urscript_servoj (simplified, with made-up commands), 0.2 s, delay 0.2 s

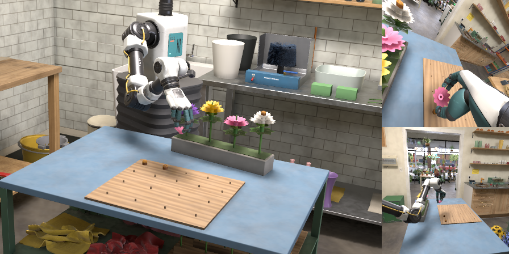R joints 41 26 90 19 -93 8, 581 -410 1063, 1 0 -100, 98 -18 1, 47, tips 15 14 125, 24 76 125, 6 76 125, -10 41 59, -21 41 54. Torso joints 391. Base. Camera 1974 -1708 1702, -68 66 -32, 68 73 6
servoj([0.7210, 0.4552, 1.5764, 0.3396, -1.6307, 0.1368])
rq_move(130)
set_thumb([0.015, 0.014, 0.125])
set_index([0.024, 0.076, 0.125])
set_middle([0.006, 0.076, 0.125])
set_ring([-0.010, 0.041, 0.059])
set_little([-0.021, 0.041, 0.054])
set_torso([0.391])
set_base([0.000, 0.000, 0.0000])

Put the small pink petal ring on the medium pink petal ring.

servoj([0.9381, 0.2418, 1.4953, 0.3185, -1.7683, -0.1135])
rq_move(170)
set_thumb([0.016, 0.021, 0.124])
set_index([0.024, 0.074, 0.125])
set_middle([0.007, 0.073, 0.124])
set_ring([-0.010, 0.042, 0.058])
set_base([0.000, 0.000, 0.0001])
